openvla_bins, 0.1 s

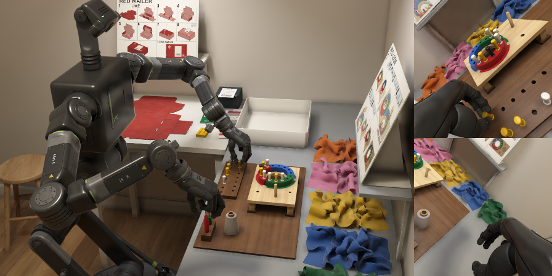R -4 207 1403, 5 89 46, 100 -2 -7, 30, tips 15 24 124, 23 69 126, 6 69 125, -10 40 66, -21 39 59. L 125 88 1942, 4 89 46, -93 -13 34, 4, tips 16 -36 124, 24 -56 126, 6 -56 126, -10 -40 65, -21 -39 58. Base. Camera 1039, -5 -89 -46

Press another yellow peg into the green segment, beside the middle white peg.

128 128 128 128 128 128 78 128 128 128 128 128 128 128 128 128 128 128 128 128 128 128 129 119 122 128 129 127 0 128 128 128 128 128 128 128 128 128 128 128 127 128 127 127 128 128 128
